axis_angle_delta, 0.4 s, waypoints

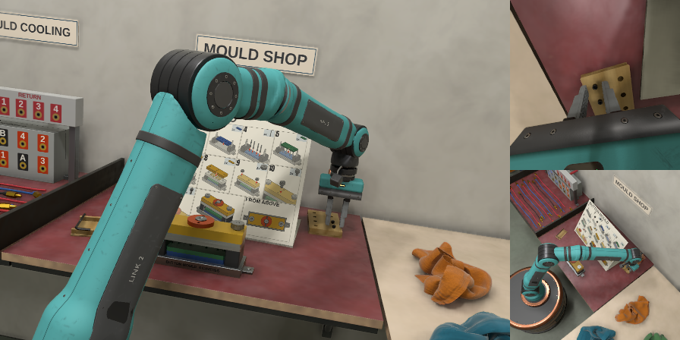R 834 -167 37, 0 0 -100, -34 94 0, 26. Base. Camera -311 -484 444, 87 43 -24, 47 -88 11

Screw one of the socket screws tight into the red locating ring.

position: -0.1 0.0 -0.5
base: 0.0 0.0 0.0
